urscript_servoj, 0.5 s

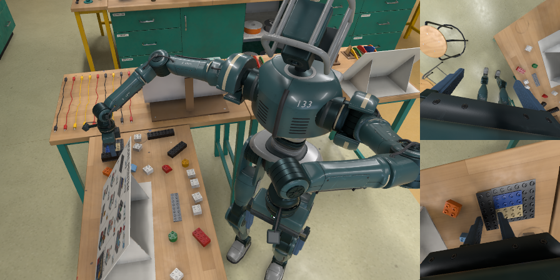R joints 55 85 -82 69 -82 65 25, 345 -634 47, 0 1 -100, -68 -74 -1, 34. L joints 116 27 -101 73 -68 98 -135, 530 159 371, 0 0 -100, 0 -100 0, 110. Torso joints 491. Base. Camera 935 243 1044, -61 -39 -69, -55 84 1
servoj([0.9680, 1.4835, -1.4245, 1.2089, -1.4335, 1.1283, 0.4289]) # right
rq_move(177) # right
servoj([2.0323, 0.4784, -1.7657, 1.2701, -1.1883, 1.7148, -2.3619]) # left
rq_move(0) # left
set_torso([0.491])
set_base([0.000, 0.000, 0.0000])

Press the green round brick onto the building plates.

servoj([0.9812, 1.7743, -1.5330, 1.7849, -1.5600, 1.0223, 0.5731]) # right
rq_move(149) # right
servoj([2.0292, 0.4800, -1.7670, 1.2748, -1.1902, 1.7102, -2.3598]) # left
set_torso([0.493])
set_base([0.000, 0.000, -0.0001])
